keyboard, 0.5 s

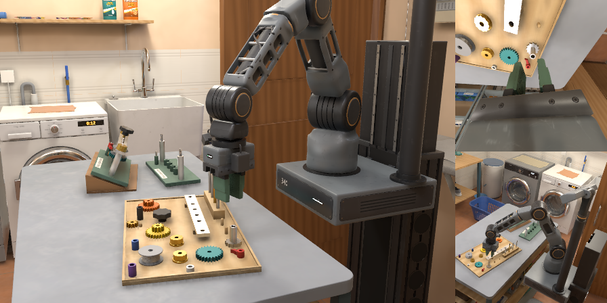R 2 319 925, 0 100 0, 79 0 62, 25. Base. Camera 439, 0 24 97, 100 0 0

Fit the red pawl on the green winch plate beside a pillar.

> d22 f64 s59 e6
